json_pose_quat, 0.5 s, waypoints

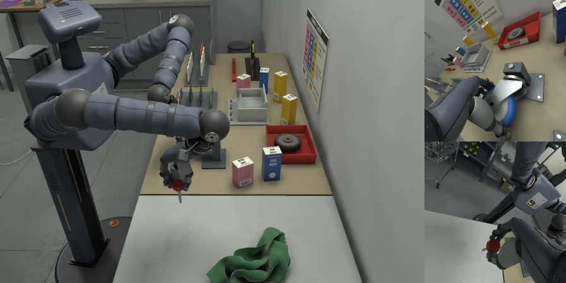R 508 -350 184, 0 0 -100, -96 29 0, 25, tips 15 25 124, 24 65 126, 7 66 125, -10 43 56, -22 42 51. L 432 30 79, -1 -1 -100, -59 -81 1, 96, tips 15 11 123, 21 -100 125, 4 -101 125, -13 -96 122, -28 -95 107. Base. Camera 776 -1053 801, -20 81 -55, 98 22 -3
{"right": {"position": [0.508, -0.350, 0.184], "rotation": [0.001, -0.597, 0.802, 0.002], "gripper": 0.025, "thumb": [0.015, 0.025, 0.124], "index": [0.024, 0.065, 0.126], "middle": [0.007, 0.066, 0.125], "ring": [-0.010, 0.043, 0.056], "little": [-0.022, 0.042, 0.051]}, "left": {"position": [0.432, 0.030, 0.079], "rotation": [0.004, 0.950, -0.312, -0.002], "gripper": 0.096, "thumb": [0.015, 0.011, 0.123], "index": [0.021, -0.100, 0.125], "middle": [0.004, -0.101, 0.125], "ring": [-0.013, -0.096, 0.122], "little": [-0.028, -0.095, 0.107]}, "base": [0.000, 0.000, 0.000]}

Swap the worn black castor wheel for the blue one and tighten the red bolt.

{"right": {"position": [0.508, -0.350, 0.185], "gripper": 0.011, "thumb": [0.018, 0.047, 0.117], "index": [0.022, 0.051, 0.122], "middle": [0.006, 0.057, 0.121], "little": [-0.021, 0.042, 0.051]}, "left": {"position": [0.431, 0.029, 0.079], "thumb": [0.015, 0.020, 0.118], "index": [0.021, -0.114, 0.119], "middle": [0.004, -0.112, 0.121], "ring": [-0.013, -0.113, 0.118], "little": [-0.028, -0.107, 0.100]}}
